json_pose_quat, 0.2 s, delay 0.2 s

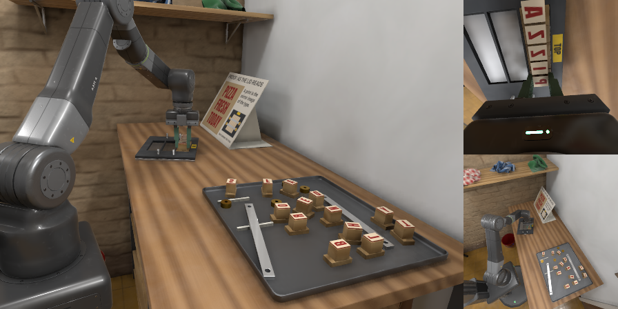R 524 352 39, 0 0 -100, 88 -48 0, 29. Base. Camera 78 -677 365, 51 80 -31, 85 -52 5
{"arm": {"position": [0.524, 0.352, 0.039], "rotation": [0.001, 0.861, 0.508, 0.001], "gripper": 0.029}, "base": [0.000, 0.000, 0.000]}

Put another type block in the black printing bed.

{"arm": {"position": [0.524, 0.352, 0.038], "rotation": [0.001, 0.861, 0.508, 0.000], "gripper": 0.044}}
